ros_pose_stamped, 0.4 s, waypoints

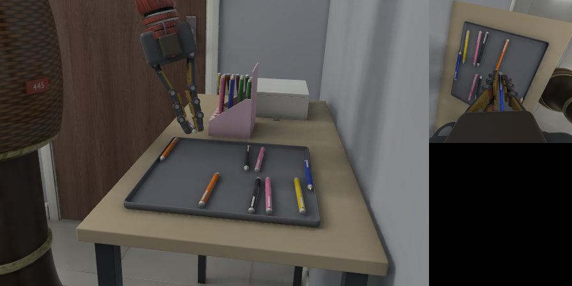R 566 14 119, 31 0 -95, -79 -56 -26, 9. Base. Camera 893 -656 347, -36 87 -34, 92 39 2
pose: {position: {x: 0.5664, y: 0.0141, z: 0.1195}, orientation: {x: -0.871, y: 0.465, z: -0.140, w: 0.075}}
gripper: {position: 0.0093}
base: {forward: 0.0000, left: 0.0000, turn_left: 0.000}

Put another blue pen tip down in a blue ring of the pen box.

pose: {position: {x: 0.5393, y: 0.0823, z: 0.1499}, orientation: {x: -0.905, y: 0.305, z: -0.262, w: 0.140}}
gripper: {position: 0.0005}
base: {forward: -0.0004, left: 0.0002, turn_left: 0.000}
